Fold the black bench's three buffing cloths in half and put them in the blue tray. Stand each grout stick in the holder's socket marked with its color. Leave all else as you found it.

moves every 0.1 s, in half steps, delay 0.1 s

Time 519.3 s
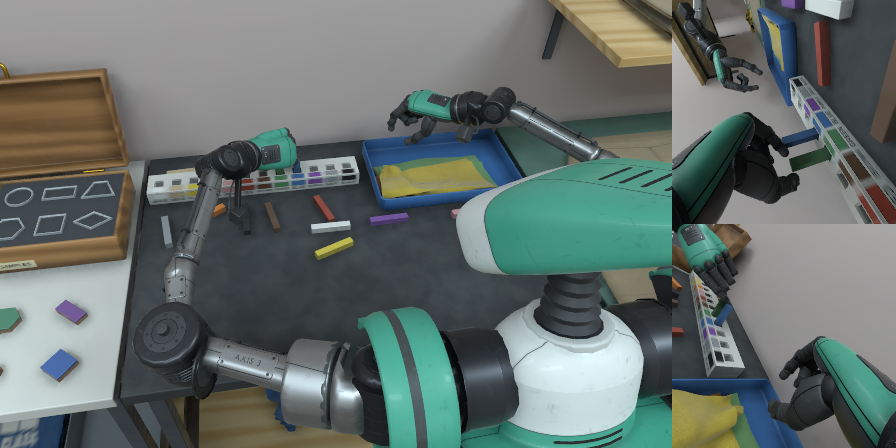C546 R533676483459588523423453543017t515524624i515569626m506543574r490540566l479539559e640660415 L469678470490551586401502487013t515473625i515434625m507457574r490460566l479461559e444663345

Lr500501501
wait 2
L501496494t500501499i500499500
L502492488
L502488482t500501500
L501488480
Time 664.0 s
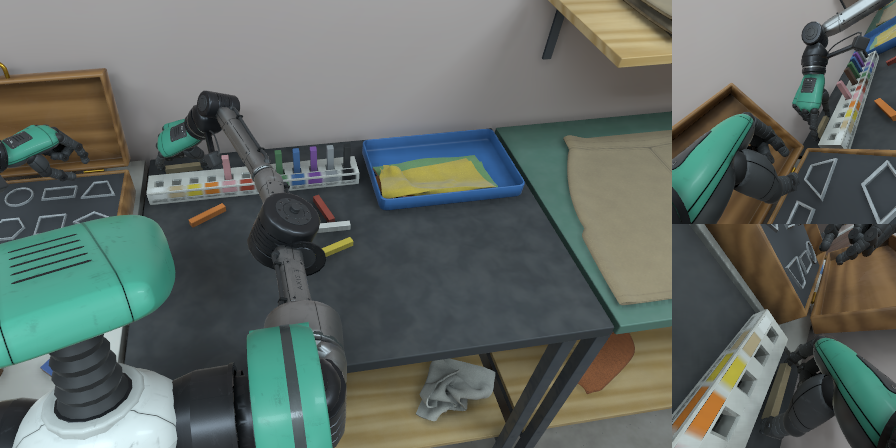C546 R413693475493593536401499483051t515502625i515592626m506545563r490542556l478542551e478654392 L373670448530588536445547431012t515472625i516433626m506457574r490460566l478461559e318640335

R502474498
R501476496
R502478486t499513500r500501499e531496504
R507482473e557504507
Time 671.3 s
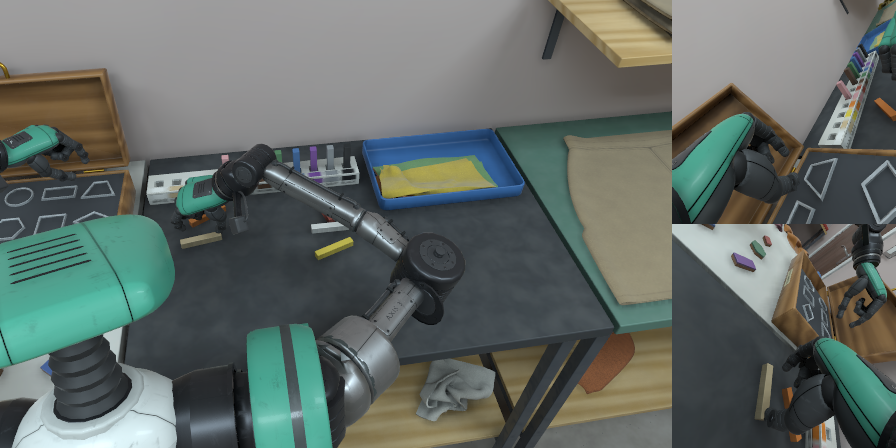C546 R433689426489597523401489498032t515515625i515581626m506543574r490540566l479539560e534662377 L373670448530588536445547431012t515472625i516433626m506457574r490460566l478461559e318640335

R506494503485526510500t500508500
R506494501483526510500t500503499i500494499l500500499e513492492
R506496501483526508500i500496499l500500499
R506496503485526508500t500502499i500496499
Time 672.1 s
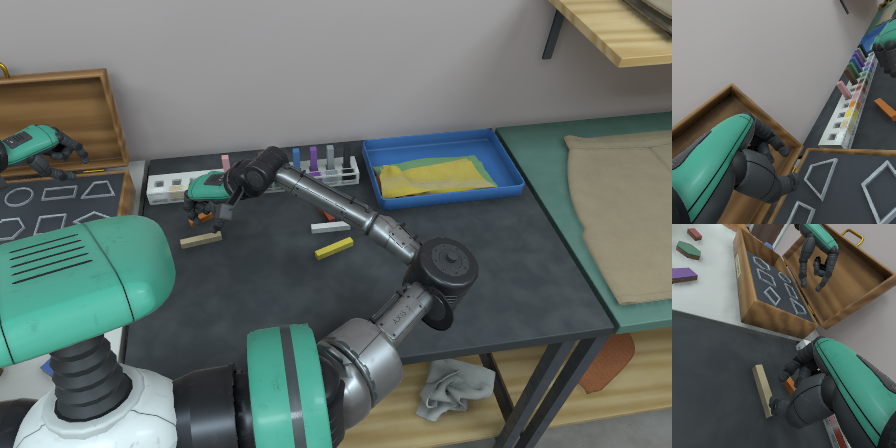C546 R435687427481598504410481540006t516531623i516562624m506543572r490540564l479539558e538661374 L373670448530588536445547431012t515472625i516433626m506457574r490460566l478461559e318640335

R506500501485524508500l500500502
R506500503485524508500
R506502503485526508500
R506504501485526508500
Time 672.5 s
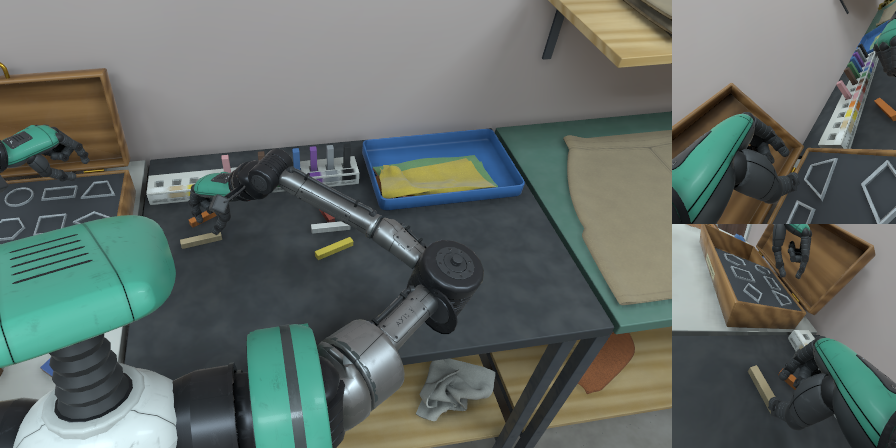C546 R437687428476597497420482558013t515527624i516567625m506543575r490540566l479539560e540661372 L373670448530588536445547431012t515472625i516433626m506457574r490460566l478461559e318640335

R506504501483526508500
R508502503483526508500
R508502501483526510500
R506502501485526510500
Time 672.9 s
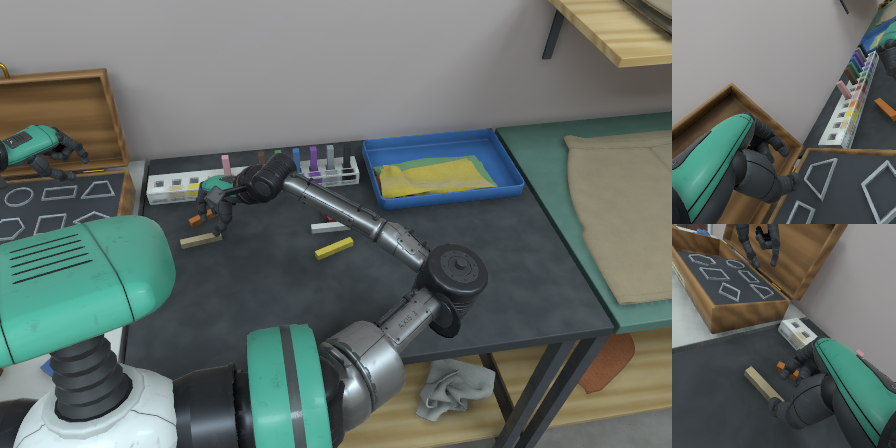C546 R438688428468594490437487577014t515527624i516567625m506543575r490540566l479539559e542662370 L373670448530588536445547431012t515472625i516433626m506457574r490460566l478461559e318640335

R506502501485524508500e505494493
R506504501485522506500
R506502501487522508500
R506504501487522508500
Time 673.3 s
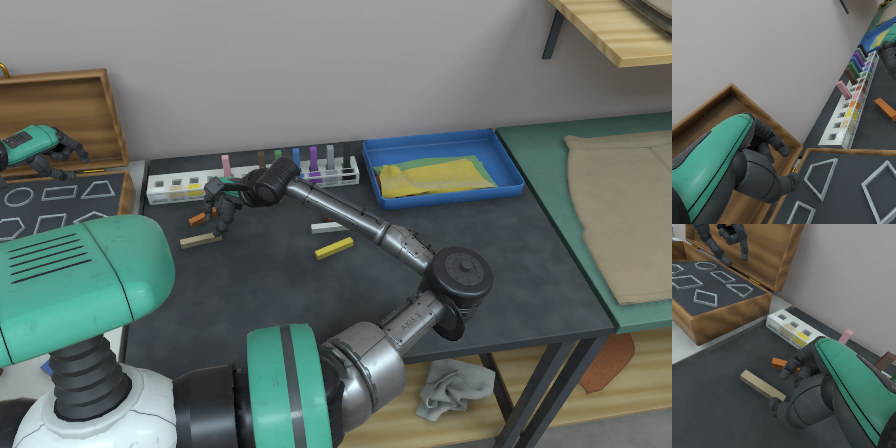C546 R439689428460591486451492587014t515527624i516567625m506543575r490540566l479539560e543661369 L373670448530588536445547431012t515472625i516433626m506457574r490460566l478461559e318640335

R506502501489520506500
R504502501491516505500
R502502500491514505500
R502500500
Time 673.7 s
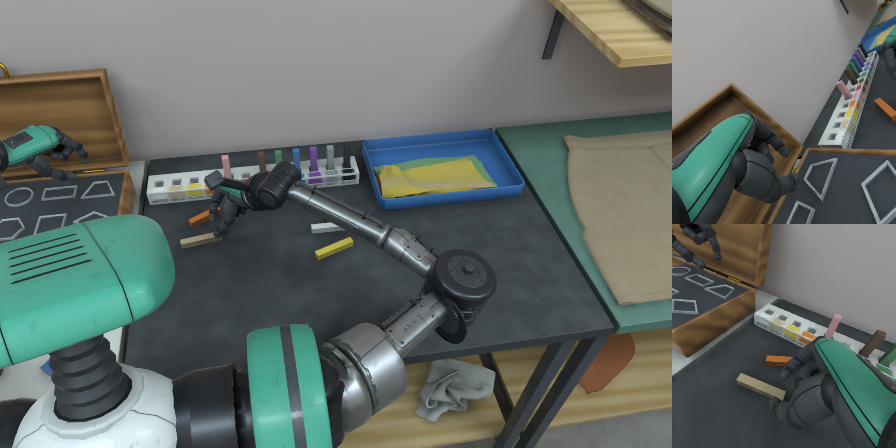C546 R440690429454587485465498594014t515527624i516567625m506543575r490540566l479539560e544661368 L373670448530588536445547431012t515472625i516433626m506457574r490460566l478461559e318640335

hold
hold
hold
R500504500
R500510502
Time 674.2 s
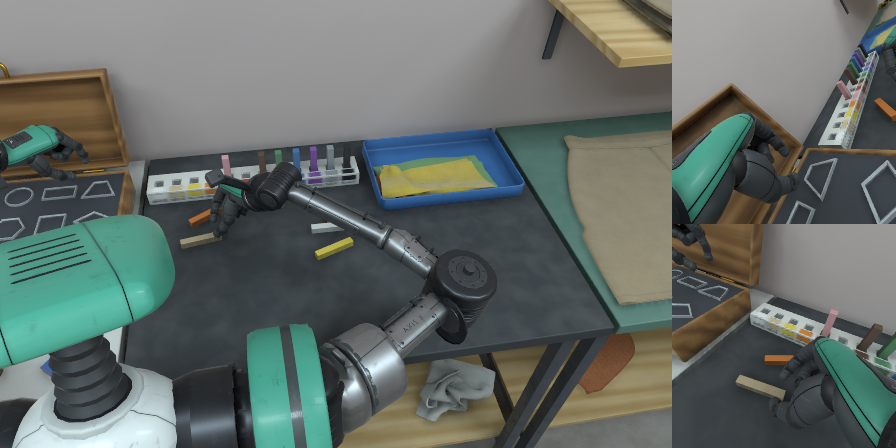C546 R440690429452586484468500595014t515527624i516567625m506543575r490540566l479539559e544661368 L373670448530588536445547431012t515472625i516433626m506457574r490460566l478461559e318640335

R500514502
R501516504
R501516504
R500514502500502500500
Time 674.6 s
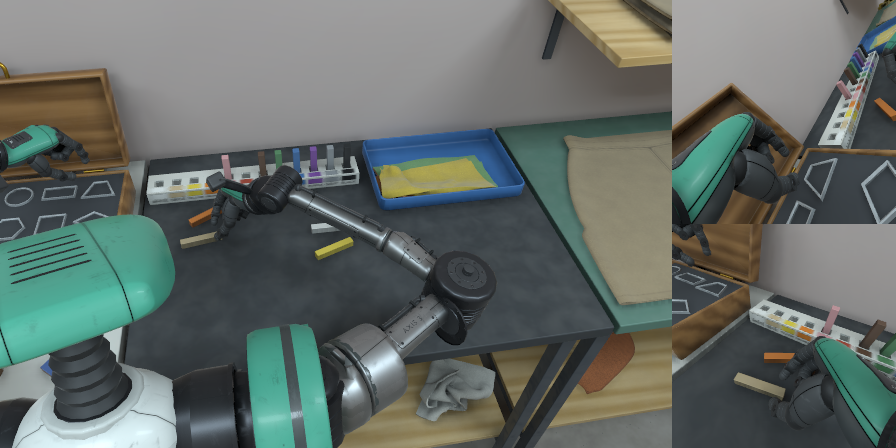C546 R440692429452586484468500595014t515527624i516567625m506543575r490540566l479539560e544662368 L373670448530588536445547431012t515472625i516433626m506457574r490460566l478461559e318640335

R500512500
R500510500
R500510500
R500508500
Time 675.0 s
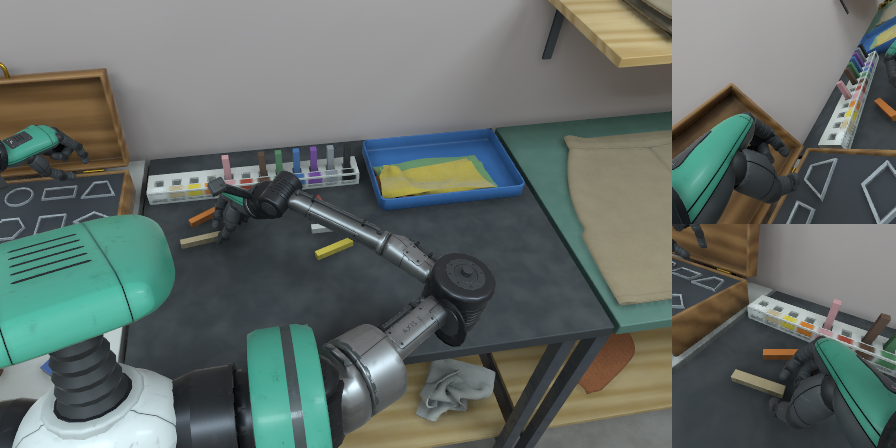C546 R440695430452586484469500595014t515527624i516567625m506543575r490540566l479539560e544663368 L373670448530588536445547431012t515472625i516433626m506457574r490460566l478461559e318640335

R500508500
R500506500
hold
hold
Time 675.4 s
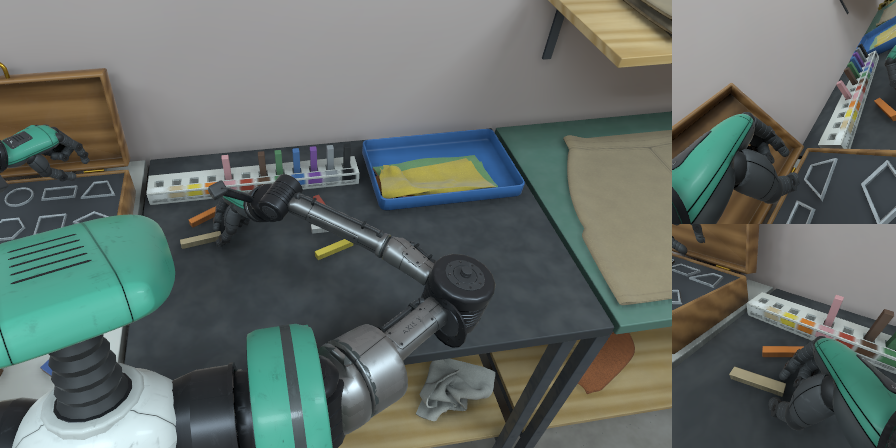C546 R440697430452586484469500595014t515527624i516567625m506543575r490540566l479539560e544664368 L373670448530588536445547431012t515472625i516433626m506457574r490460566l478461559e318640335

Rt500504500i500497500
hold
hold
Rt500503500i500497500
Rt500503500i500497500
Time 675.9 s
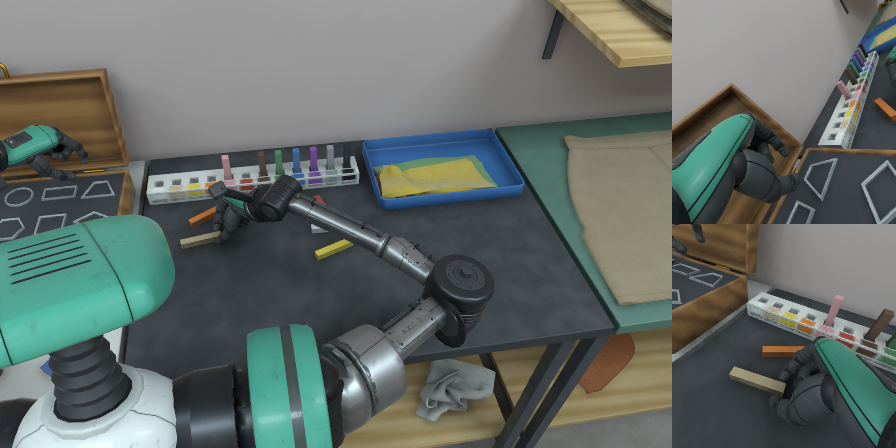C546 R440697430452586484469500595009t515530624i516565625m506543575r490540566l479539560e544664368 L373670448530588536445547431012t515472625i516433626m506457574r490460566l478461559e318640335

Ri500497500
Rt500503500i500497500
Rt499503500i500497500
Rt499503500i500496500
Rt499504500i499501500
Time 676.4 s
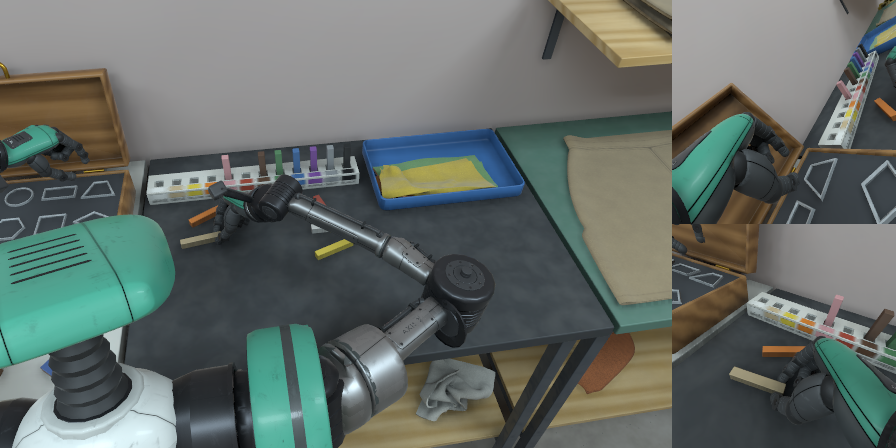C546 R440697430452586484469500595004t516533624i516561625m506543575r490540566l479539560e544664368 L373670448530588536445547431012t515472625i516433626m506457574r490460566l478461559e318640335

Rt500502499i500498499m500500499
Rt500506498i501493498m500500497r500500497l500500498
Rl501500497
Rt500505499i501495499m500500497r500500497
Rt500503499i500497499m500500497r500500497l501501497
Rm500500497
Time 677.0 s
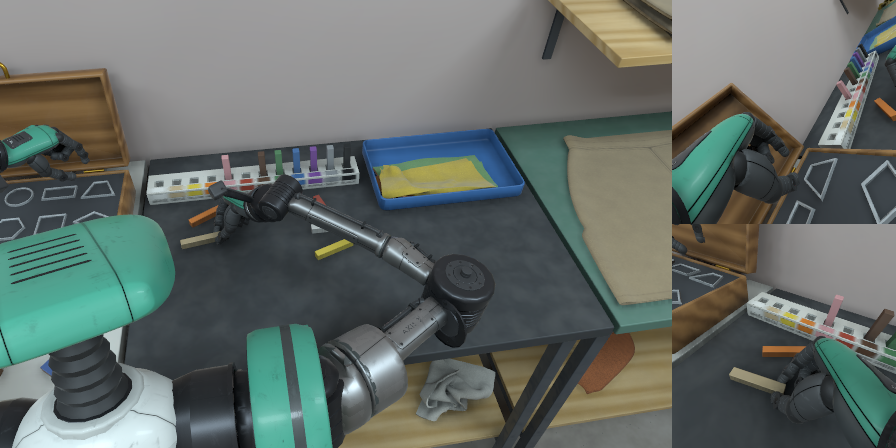C546 R440697430452586484469500595002t515534624i516560625m507544571r490540563l479539557e544664368 L373670448530588536445547431012t515472625i516433626m506457574r490460566l478461559e318640335

Rm500500497r500501498l500501499
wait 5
R500494498
R500488498
R500482500
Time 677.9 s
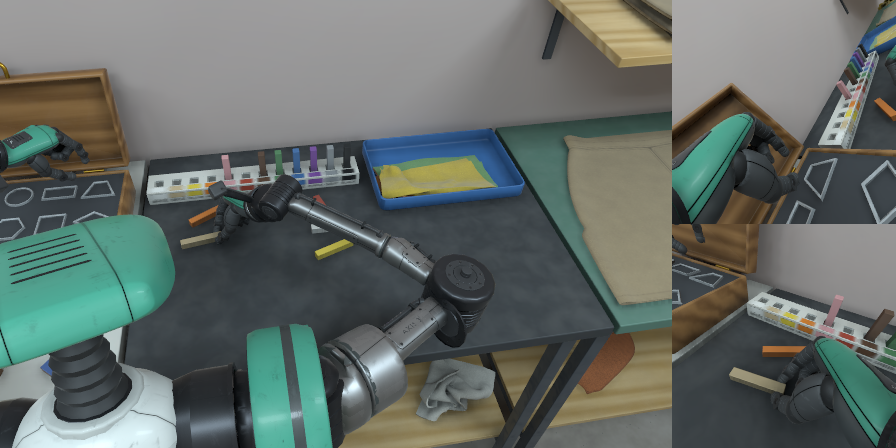C546 R440697430452586484469500595003t515534624i516560625m507544568r490541561l479540555e544664368 L373670448530588536445547431012t515472625i516433626m506457574r490460566l478461559e318640335

R500480500
R500478500
R500478500502498500500
R496476503505494495500
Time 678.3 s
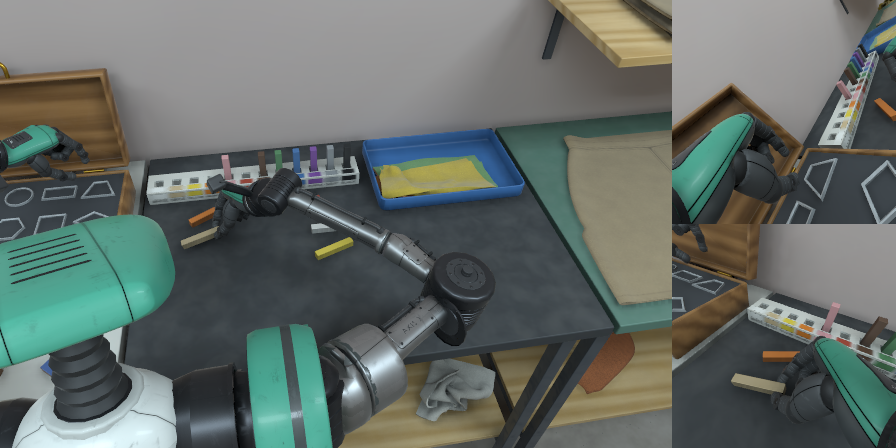C546 R440692430452586484469500595002t515534624i516560625m507544568r490541561l479540555e543663368 L373670448530588536445547431012t515472625i516433626m506457574r490460566l478461559e318640335

R491474505511490492500e492486513
R487472508517488490500
R487472508519486487500
R487470510521484487500
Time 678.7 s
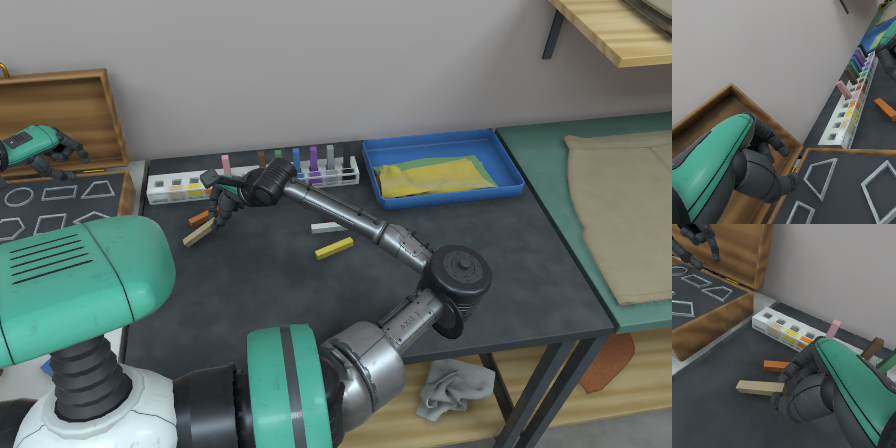C546 R439688431458590488463494593002t515534624i516560625m507544568r490541561l479540555e542661370 L373670448530588536445547431012t515472625i516433626m506457574r490460566l478461559e318640335

R485470510523484487500
R483470510524482487500
R481470511526480484500
R481472511528480484500
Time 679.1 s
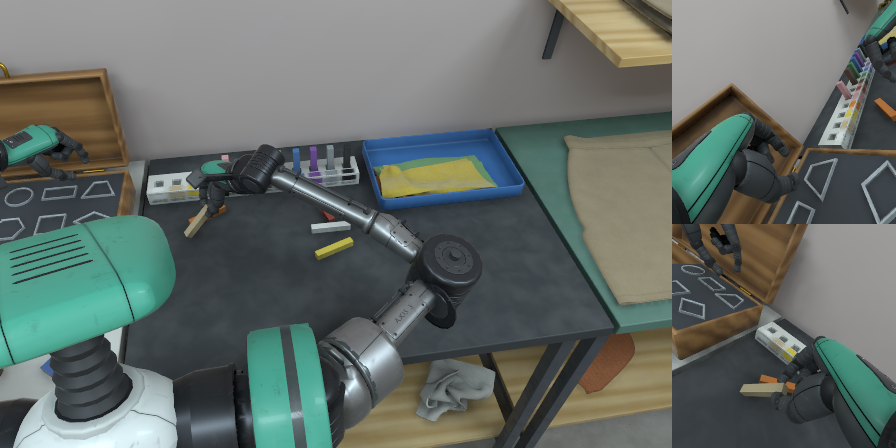C546 R436682434468595499450484585002t515534624i516560625m507544568r490541561l479540555e538659374 L373670448530588536445547431012t515472625i516433626m506457574r490460566l478461559e318640335

R481472511528480484500
R481474511528480484500
R481474513528480484500
R481476513526480484500
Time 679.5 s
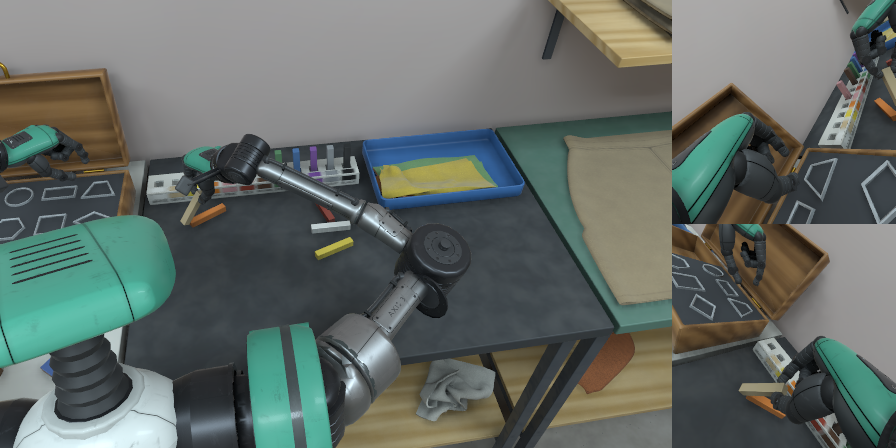C546 R432676437478596515435474571002t515534624i516560625m507544568r490541561l479540555e534657377 L373670448530588536445547431012t515472625i516433626m506457574r490460566l478461559e318640335

R481478511526480484500
R481480511526482484500e485484510
R483484510524482485500t501505499
R483490510524482485500t501504499
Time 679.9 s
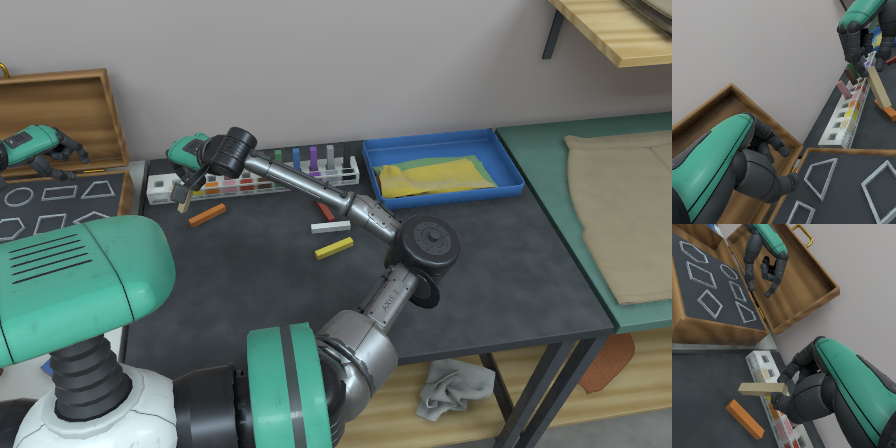C546 R428671440486594532422470555002t515534624i516560625m507544568r490541561l479540555e531654380 L373670448530588536445547431012t515472625i516433626m506457574r490460566l478461559e318640335

R483496510523482487500
R481498511523484487500
R481500511523484487500
R481498511523482487500
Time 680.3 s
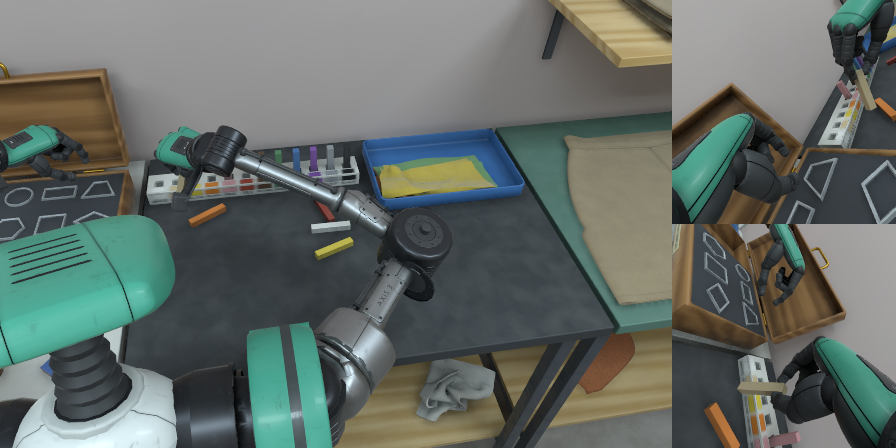C546 R424670443491588546412471539002t516534624i516560625m507544568r490541561l479540555e528653382 L373670448530588536445547431012t515472625i516433626m506457574r490460566l478461559e318640335

R481498511523482487500
R481500511523484487500
R483500512523484487500
R483500512523484487500
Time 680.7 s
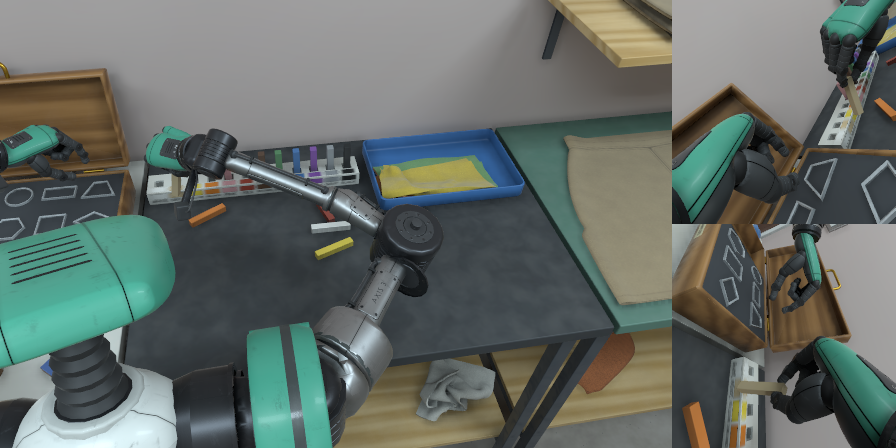C546 R420670446493580559406475522002t516534624i516560625m507544568r490541561l479540555e525653384 L373670448530588536445547431012t515472625i516433626m506457574r490460566l478461559e318640335

R483500512523484487500
R483500512523484487500
R486500514521484487500
R488500514519484489500
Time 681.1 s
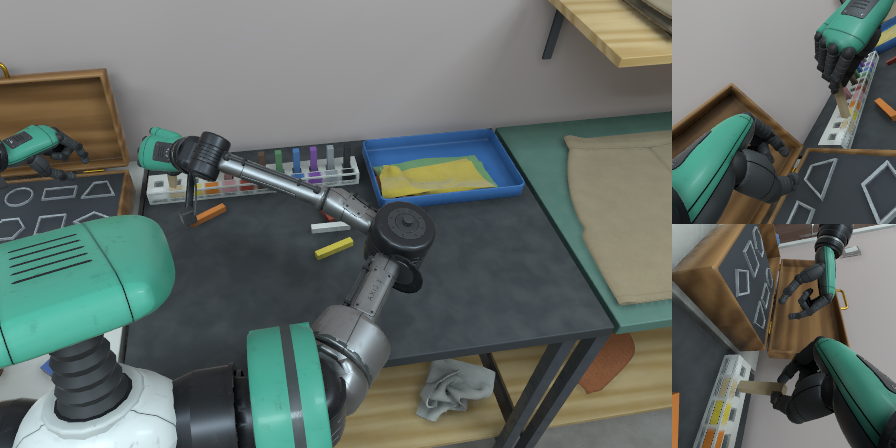C546 R416669450492570571402482506002t516534624i516560625m507544568r490541561l479540555e522653385 L373670448530588536445547431012t515472625i516433626m506457574r490460566l478461559e318640335

R490500513519486489500
R494504517517488490500
R495506521515488492500
R495508523515488492500
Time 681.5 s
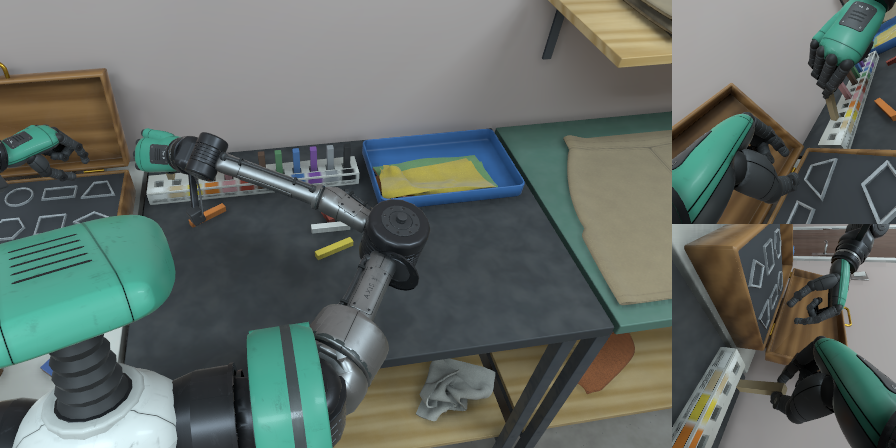C546 R414669454489560579401491494002t516534624i516560625m507544568r490541561l479540555e521653386 L373670448530588536445547431012t515472625i516433626m506457574r490460566l478461559e318640335

R497510523515490492500
R499508520513492492500e494494503
R498506516509492495500
R499502510506496497500
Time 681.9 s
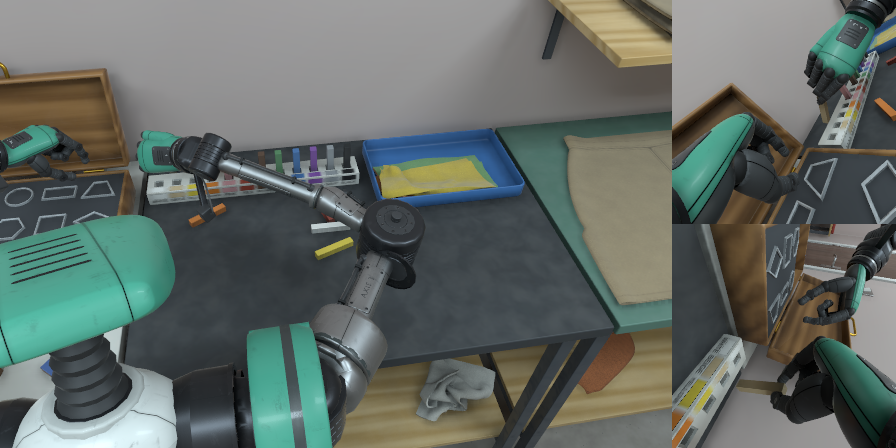C546 R413671459486552584401498485002t516534624i516560625m507544568r490541561l479540555e519653386 L373670448530588536445547431012t515472625i516433626m506457574r490460566l478461559e318640335

hold
hold
hold
R500498502492500499500
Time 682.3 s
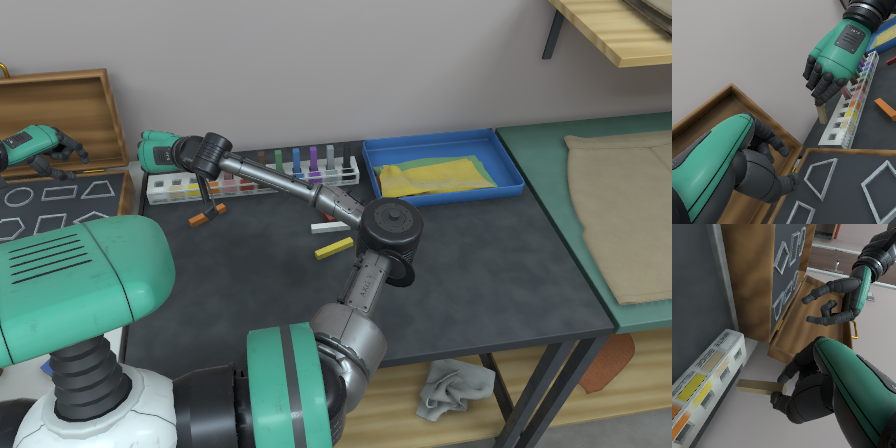C546 R412672460485550585401499483002t516534624i516560625m507544568r490541561l479540555e519653387 L373670448530588536445547431012t515472625i516433626m506457574r490460566l478461559e318640335

R503496504483498496500
R501494504479498497500
R501494504477498497500
R501494506477498497500
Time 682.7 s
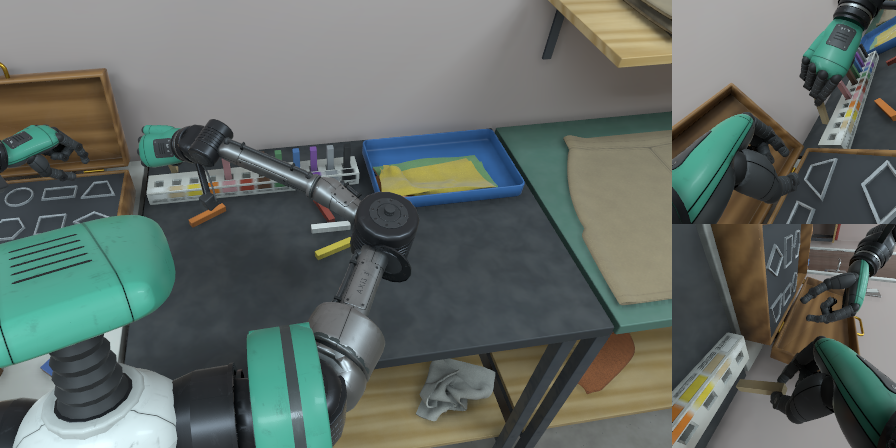C546 R413672461485562577402499482002t516534624i516560625m507544568r490541561l479540555e516650388 L373670448530588536445547431012t515472625i516433626m506457574r490460566l478461559e318640335

R501494506477498497500
R503496506479500497500
R501498504483500496500
R501498504486498498500
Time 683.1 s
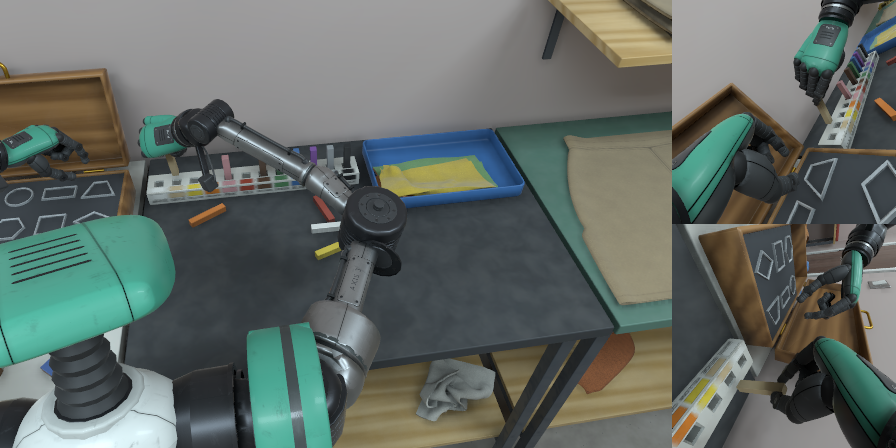C546 R413671461486573567402499481002t516534624i516560625m507544568r490541561l479540555e512649389 L373670448530588536445547431012t515472625i516433626m506457574r490460566l478461559e318640335

R501500504486498498500
R503500504486500498500
R501500504488500498500
R501500504490500497500
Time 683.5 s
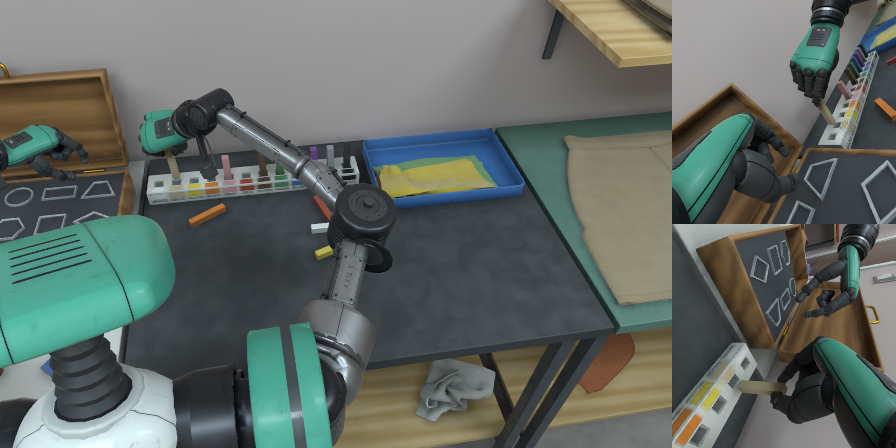C546 R413672462487580559402499480002t516534624i516560625m507544568r490541561l479540555e508649390 L373670448530588536445547431012t515472625i516433626m506457574r490460566l478461559e318640335

R500500500492498499500
hold
R500500500498500500500
hold
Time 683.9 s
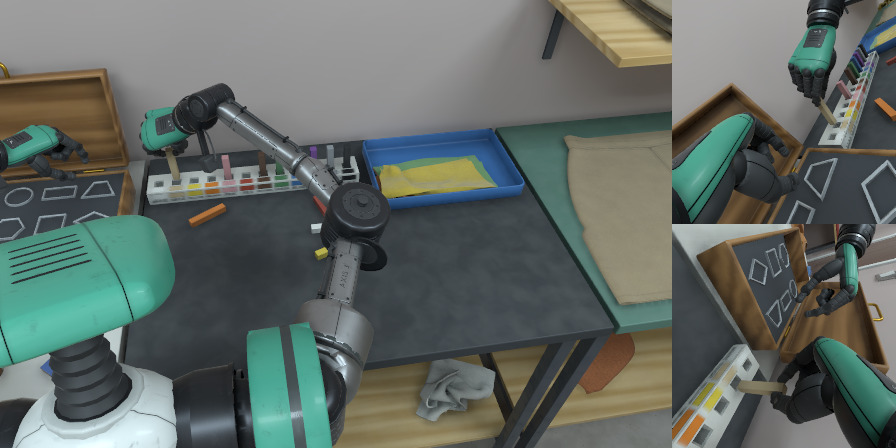C546 R413672462487583555402498479002t516534624i516560625m507544568r490541561l479540555e506649391 L373670448530588536445547431012t515472625i516433626m506457574r490460566l478461559e318640335

hold
R500498498498500500500
hold
R500498498496500499500
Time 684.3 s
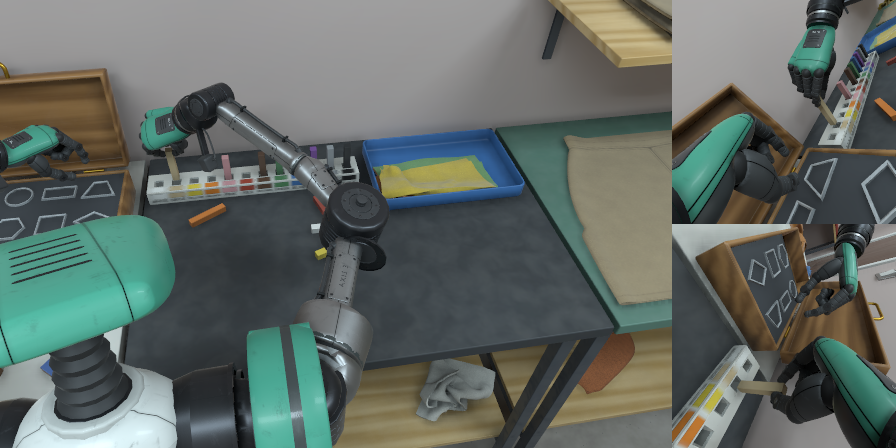C546 R413672462487584553402498479002t516534624i516560625m507544568r490541561l479540555e505649391 L373670448530588536445547431012t515472625i516433626m506457574r490460566l478461559e318640335

R500500498496500499500
R500500498496500499500
R500500498496500501500
R500498498498500500500
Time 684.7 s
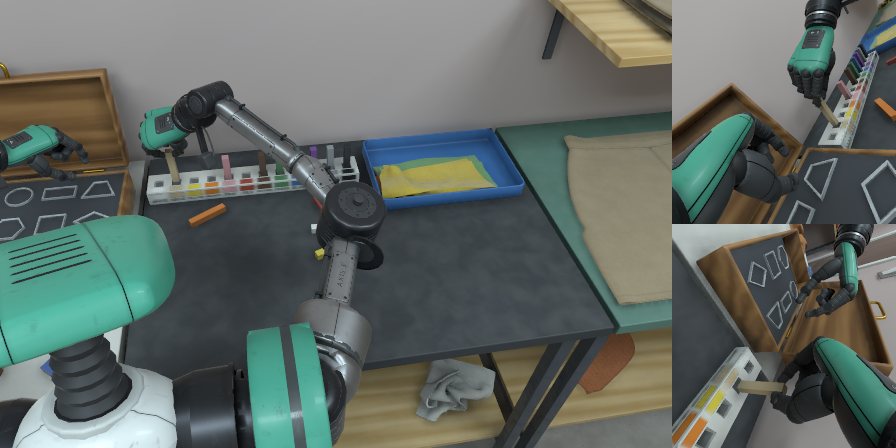C546 R413673461488585551402498479002t516534624i516560625m507544568r490541561l479540555e504648391 L373670448530588536445547431012t515472625i516433626m506457574r490460566l478461559e318640335

hold
hold
R502500500
hold
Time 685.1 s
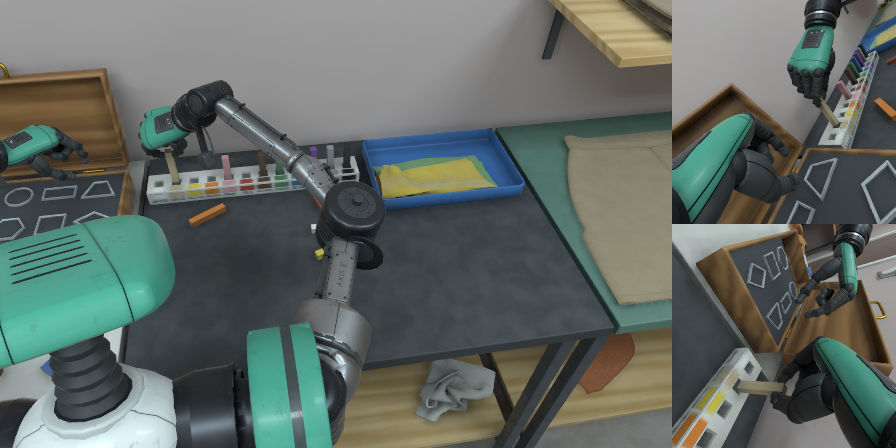C546 R413673461488586550402498479002t516534624i516560625m507544568r490541561l479540555e504648391 L373670448530588536445547431012t515472625i516433626m506457574r490460566l478461559e318640335

R502504500
R500506500
R500508500
R500508498e502496500
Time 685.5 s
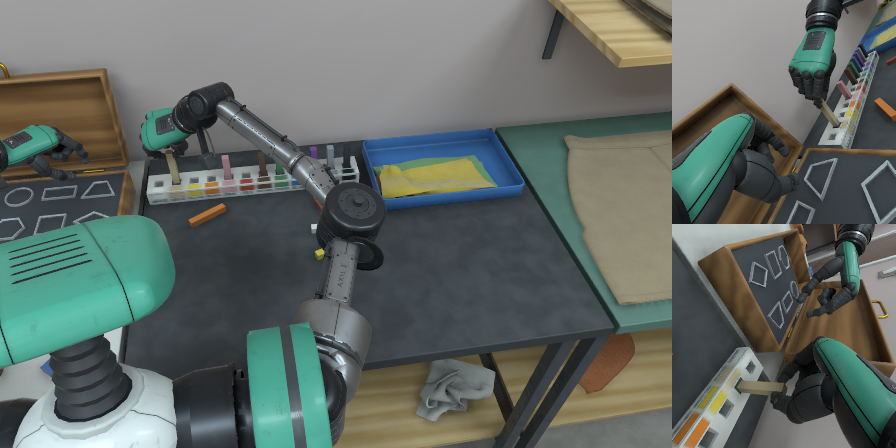C546 R413674461488586550402498479002t516534624i516560625m507544568r490541561l479540555e504649391 L373670448530588536445547431012t515472625i516433626m506457574r490460566l478461559e318640335

R500508498
R500506500
R502510500
R502510500
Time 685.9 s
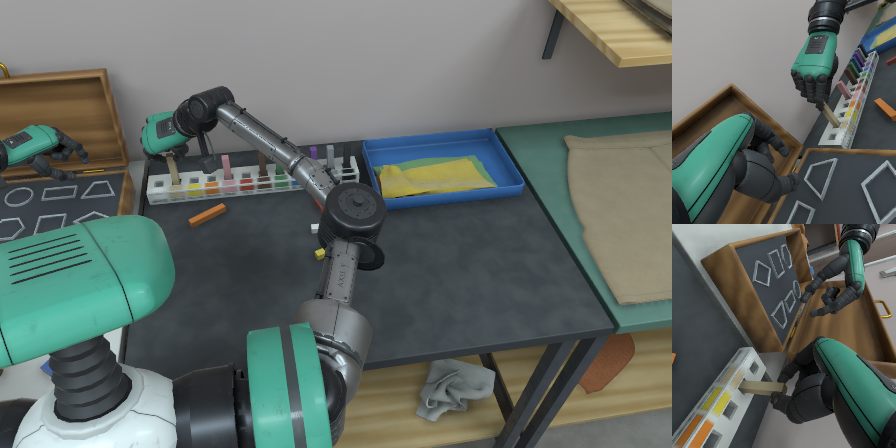C546 R413676461488586550402498479002t516534624i516560625m507544568r490541561l479540555e504649391 L373670448530588536445547431012t515472625i516433626m506457574r490460566l478461559e318640335

R500508498
R500504498
hold
hold
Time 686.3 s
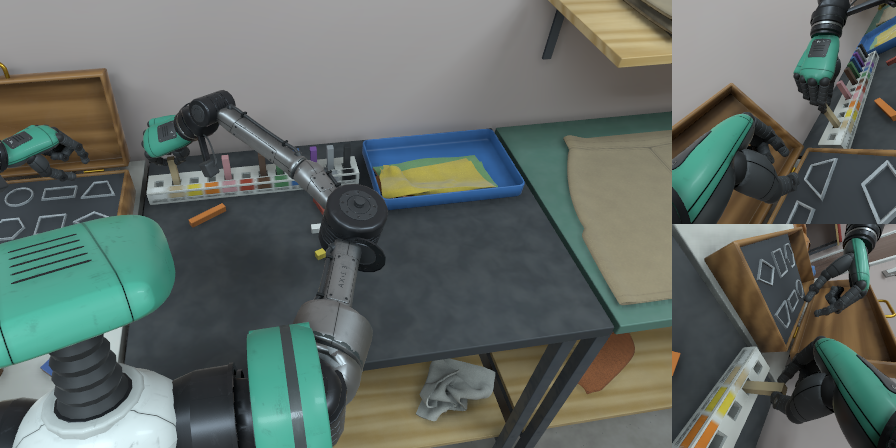C546 R413678461488586550402498479002t516534624i516560625m507544568r490541561l479540555e505650391 L373670448530588536445547431012t515472625i516433626m506457574r490460566l478461559e318640335

Rt499502499i500498499
Rt500501500i500499500
Rt500499500i500501500
Ri500501500
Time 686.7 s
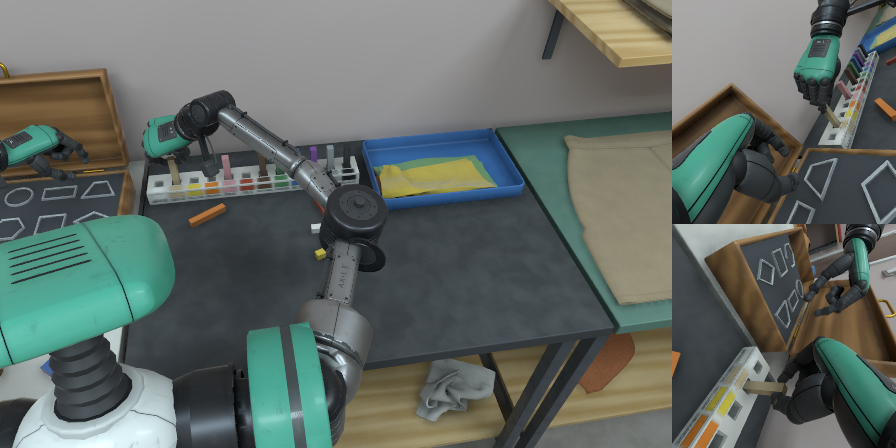C546 R413677461488586550402498479004t515533624i516560625m507544568r490541561l479540555e505650391 L373670448530588536445547431012t515472625i516433626m506457574r490460566l478461559e318640335

Rt500498500i500502500
Rt500497500i499503500
Rt500496500i499504500m500500501r500500501
R500500500t500496500m500500502r500500502l500500502
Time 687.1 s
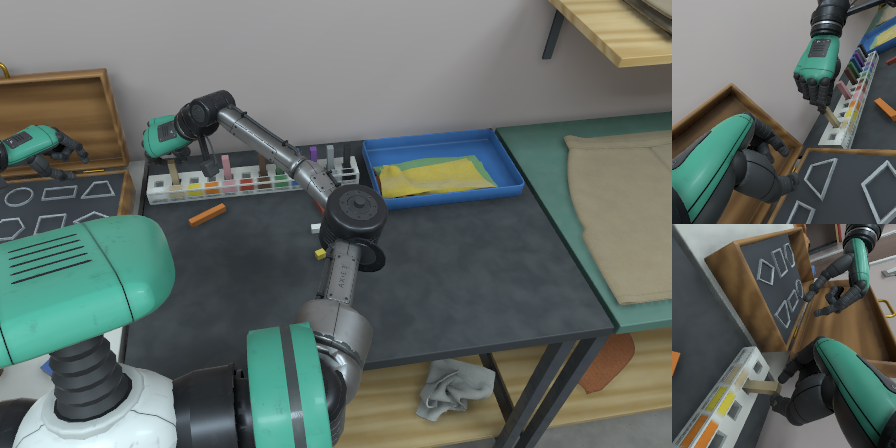C546 R413677461488586550402498479007t515531624i515563625m507544568r490541561l479540555e505650391 L373670448530588536445547431012t515472625i516433626m506457574r490460566l478461559e318640335

Ri500503500m500501503l500499503
Rm500500502r500500502
Rm500500502r500500502l500499502
Rm499500502r500500502
Rm499500502r500500502l500500501
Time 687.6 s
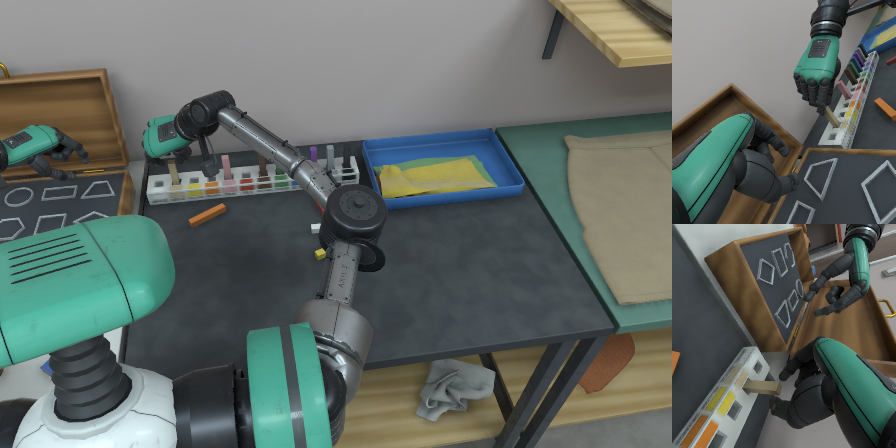C546 R413678461488586550402498479012t515528624i515566625m506544572r490541564l478539559e505650391 L373670448530588536445547431012t515472625i516433626m506457574r490460566l478461559e318640335

Rm500500502
Rm500500502r500499501
hold
Rm500500501
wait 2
R501494494
R501488490
R502482486
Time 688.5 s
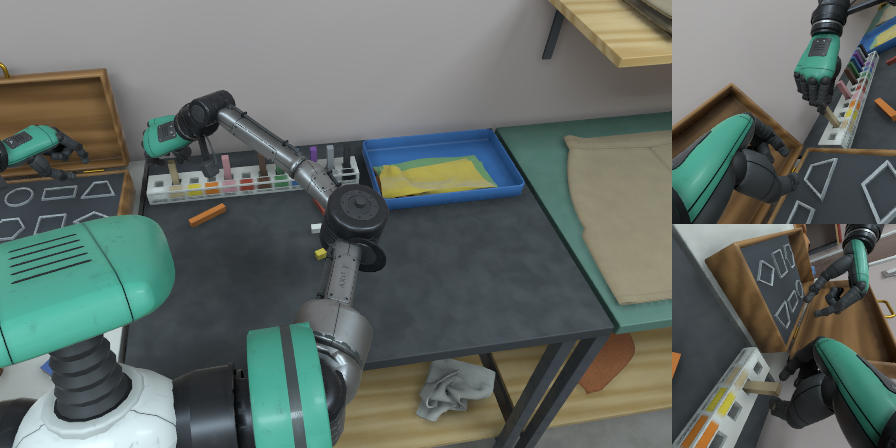C546 R413676460488585550402498479012t515528624i515567625m506544574r490540566l478539559e506649391 L373670448530588536445547431012t515472625i516433626m506457574r490460566l478461559e318640335

R502482484
R504484483
R504486485498500500500
R506490485494506503500
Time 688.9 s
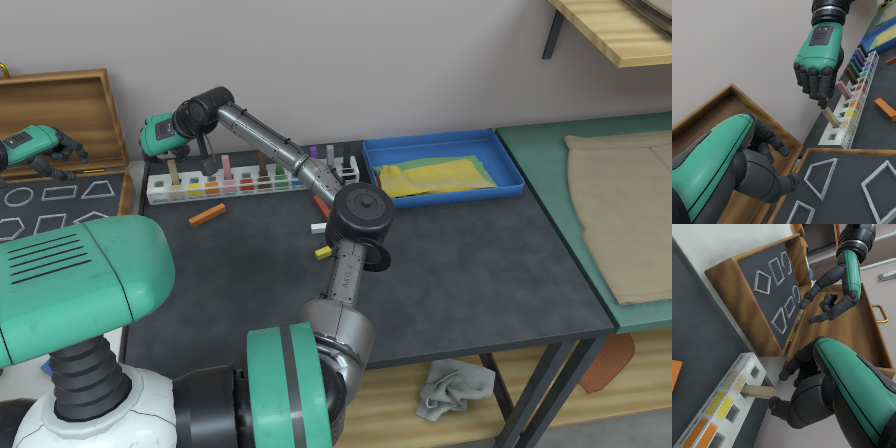C546 R414673457488586550402498479012t515528624i515567625m506544574r490540566l478539559e508648390 L373670448530588536445547431012t515472625i516433626m506457574r490460566l478461559e318640335

R508496485493510505500t500496500i500503500
R510500487491512505500t500490500i500509500
R510500487487514506500t500486500i500514500
R512500484487516508500t500485500i500515500
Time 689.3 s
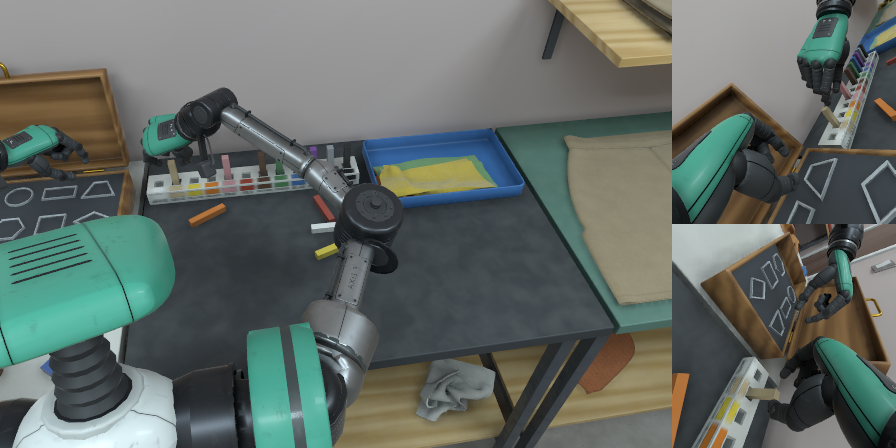C546 R416673454488588546401494487022t515521624i515573625m506544574r490540566l478539559e511648389 L373670448530588536445547431012t515472625i516433626m506457574r490460566l478461559e318640335

R514500484487518508500
R514502484485520508500e523494491
R514500486483520510500e521492491
R514500486483520510500
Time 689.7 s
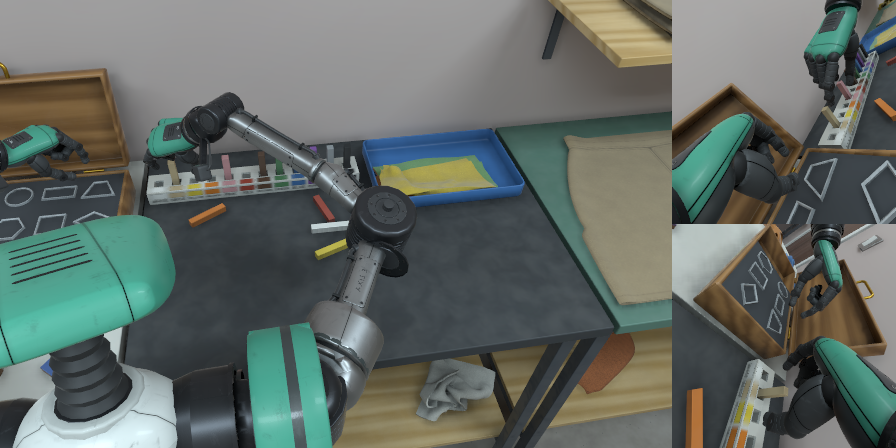C546 R419673451489592538401487502040t515509624i515585625m506544574r490540566l478539559e515648388 L373670448530588536445547431012t515472625i516433626m506457574r490460566l478461559e318640335

R514500486483522510500
R516502486481522511500
R517500488481522511500
R517500488481522511500
